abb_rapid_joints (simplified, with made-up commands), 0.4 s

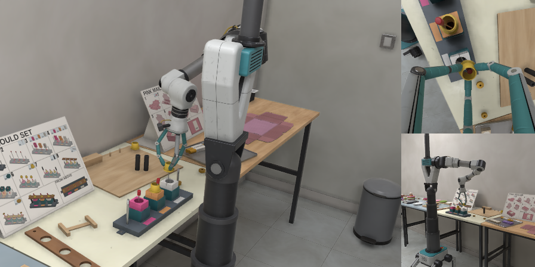R joints 79 72 -115 133 -126 67 -57, 288 -262 945, 13 -2 -99, 60 -80 9, 25, tips 0 -18 198, 17 10 199, -16 9 199. Torso joints 541. Base. Camera -386 1265 1705, 32 -88 -35, -92 -38 9
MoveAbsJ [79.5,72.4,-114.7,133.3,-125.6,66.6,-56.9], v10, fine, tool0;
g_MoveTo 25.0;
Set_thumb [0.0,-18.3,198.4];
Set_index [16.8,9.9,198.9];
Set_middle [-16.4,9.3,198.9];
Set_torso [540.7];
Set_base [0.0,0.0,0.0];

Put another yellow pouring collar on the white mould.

MoveAbsJ [74.5,68.5,-115.6,130.7,-130.7,64.5,-52.8], v100, fine, tool0;
g_MoveTo 10.6;
Set_thumb [0.0,-0.1,192.5];
Set_index [-8.5,-5.7,188.0];
Set_middle [9.0,-7.2,186.9];
Set_base [0.1,0.0,0.0];
